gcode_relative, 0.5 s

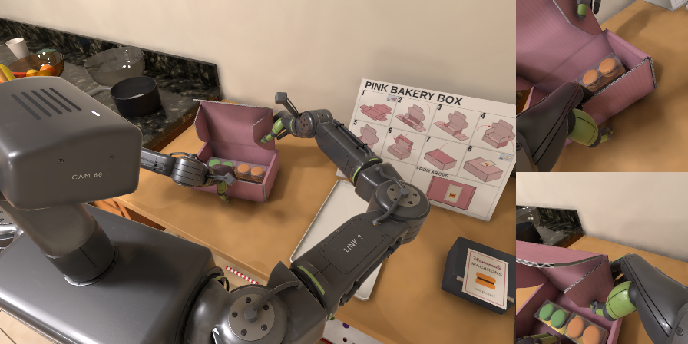R 605 3 146, -15 70 -69, 98 21 -1, 32, tips 15 23 125, 21 70 125, 4 70 125, -13 66 122, -27 66 110. L 452 64 17, 5 -11 -99, -100 -4 -4, 23, tips 15 -27 124, 21 -66 126, 4 -65 124, -13 -67 122, -28 -69 109. Base. Camera -79 -308 714, 64 33 -69, 40 -92 -7

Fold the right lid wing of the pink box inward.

T1 G91 G1 X8.6 Y10.9 Z1.4 A0.0 B0.0 C0.0 S0.0
T1 M100 (thumb) 0.6 18.9 -5.0
T1 M100 (index) -0.5 -16.1 -4.2
T1 M100 (middle) 0.0 -9.0 -1.5
T1 M100 (ring) 0.3 -2.9 -0.7
T1 M100 (little) -0.1 -5.7 0.0
T2 G91 G1 X0.0 Y0.0 Z0.0 A0.0 B0.0 C0.0 S32.5
T2 M100 (middle) 0.0 -1.3 0.1
